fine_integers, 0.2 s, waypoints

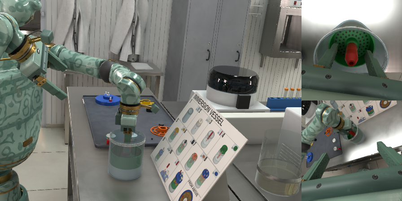R 419 -226 1241, 48 59 -65, 44 -80 -40, 110. L 552 -16 984, 1 1 -100, 27 -96 -1, 62. Base. Camera 900 -1082 1522, -24 92 -31, 96 28 9
41928,-22636,124067,-24127,-4038,-8396,11000,55242,-1567,98430,-31037,-4338,-150,6204,0,0,0

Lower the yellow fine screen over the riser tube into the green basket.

41913,-22629,124068,-24127,-4042,-8403,11000,55194,-1415,103173,-31015,-4473,-142,6204,-3,-3,0
